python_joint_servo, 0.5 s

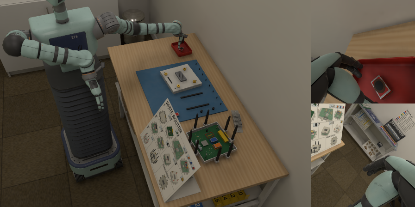R joints 124 33 -101 99 -120 77 -105, 476 41 349, 0 0 -100, 100 0 0, 81, tips 13 -10 103, 18 89 104, 3 90 105. L joints -32 38 66 63 45 -83 89, -117 794 53, 13 -2 -99, 70 -71 11, 76, tips 14 8 104, 16 -88 104, 3 -73 105. Torso joints 321. Base. Camera 1453 -115 1405, -61 28 -74, 39 92 2
right.servo_j([2.159, 0.567, -1.766, 1.727, -2.096, 1.340, -1.838])
right.gripper.move(0.081)
right.move_thumb(0.013, -0.010, 0.103)
right.move_index(0.018, 0.089, 0.104)
right.move_middle(0.003, 0.090, 0.105)
left.servo_j([-0.562, 0.666, 1.159, 1.108, 0.788, -1.450, 1.552])
left.gripper.move(0.076)
left.move_thumb(0.014, 0.008, 0.104)
left.move_index(0.016, -0.088, 0.104)
left.move_middle(0.003, -0.073, 0.105)
torso.move(0.321)
base.move(0.000, 0.000, 0.000)

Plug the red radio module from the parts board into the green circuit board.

left.servo_j([-0.567, 0.658, 1.166, 1.148, 0.799, -1.486, 1.568])
left.gripper.move(0.072)
left.move_thumb(0.013, 0.002, 0.104)
left.move_index(0.018, -0.079, 0.105)
left.move_middle(0.004, -0.077, 0.105)
